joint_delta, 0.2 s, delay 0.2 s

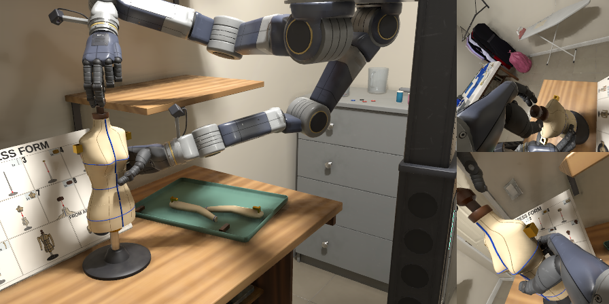R joints -54 45 -10 39 -57 -21 146, 496 387 217, 18 92 -34, 98 -19 0, 74, tips 15 3 125, 21 93 126, 4 90 125, -12 91 122, -28 95 107. L joints -20 89 69 64 -117 -103 76, 500 394 395, 0 1 -100, 62 -78 -1, 37, tips 15 -21 124, 23 -73 125, 6 -73 125, -10 -41 66, -22 -39 60. Torso joints 698. Base. Camera -227 1043 560, 51 -81 -30, -85 -52 -3

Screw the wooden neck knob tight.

R500500500499499500501489t500506500i500495500m500492500r500492500l500488502 L502499502500503501499501t500500500i500500500m500500500r500500500l501500500
